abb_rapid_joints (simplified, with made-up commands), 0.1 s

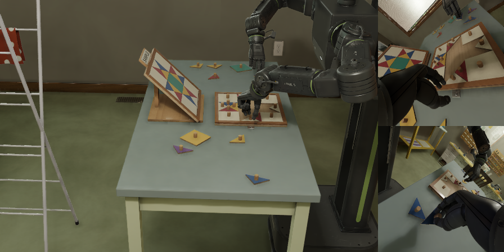R joints 90 72 -107 136 100 -48 -38, 319 -153 61, 0 -1 -100, -5 100 -1, 7, tips 13 30 104, 20 49 105, 5 50 105, -8 34 53, -18 33 48. L joints 100 82 -117 131 88 -39 -14, 382 224 57, 0 -1 -100, -52 85 -1, 25, tips 12 -21 104, 20 -58 105, 5 -58 105, -8 -33 55, -17 -33 50. Torso joints 648. Base. Camera 540 1665 797, 3 -88 -48, -100 -4 0
T_ROB_R: MoveAbsJ [90.2,72.2,-106.7,136.3,99.9,-47.6,-37.9], v10, fine, tool0;
T_ROB_R: g_MoveTo 6.6;
T_ROB_R: Set_thumb [12.7,30.3,104.0];
T_ROB_R: Set_index [19.8,49.4,105.0];
T_ROB_R: Set_middle [4.8,49.6,105.1];
T_ROB_R: Set_ring [-7.9,33.9,53.3];
T_ROB_R: Set_little [-17.9,33.5,48.0];
T_ROB_L: MoveAbsJ [99.7,82.4,-117.1,131.1,88.3,-39.4,-13.8], v10, fine, tool0;
T_ROB_L: g_MoveTo 24.5;
T_ROB_L: Set_thumb [12.3,-20.5,104.5];
T_ROB_L: Set_index [20.2,-57.6,105.4];
T_ROB_L: Set_middle [5.4,-57.7,105.1];
T_ROB_L: Set_ring [-8.0,-33.4,55.2];
T_ROB_L: Set_little [-17.5,-32.6,49.6];
Set_torso [647.6];
Set_base [0.0,0.0,0.0];

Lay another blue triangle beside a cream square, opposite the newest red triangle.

T_ROB_R: MoveAbsJ [90.2,53.2,-105.8,131.1,95.1,-43.7,-26.3], v800, fine, tool0;
T_ROB_R: g_MoveTo 4.3;
T_ROB_R: Set_thumb [12.7,32.0,103.5];
T_ROB_R: Set_index [19.6,48.5,104.7];
T_ROB_R: Set_middle [4.8,49.2,105.1];
T_ROB_R: Set_ring [-7.9,33.9,53.7];
T_ROB_R: Set_little [-17.8,33.5,47.9];
T_ROB_L: MoveAbsJ [99.9,87.3,-116.3,128.5,83.3,-40.1,-5.1], v200, fine, tool0;
T_ROB_L: g_MoveTo 24.7;
T_ROB_L: Set_thumb [12.4,-20.2,104.5];
T_ROB_L: Set_middle [5.4,-57.8,105.1];
T_ROB_L: Set_ring [-8.0,-33.5,54.6];
T_ROB_L: Set_little [-17.3,-32.5,49.6];
Set_base [-0.1,0.1,0.0];
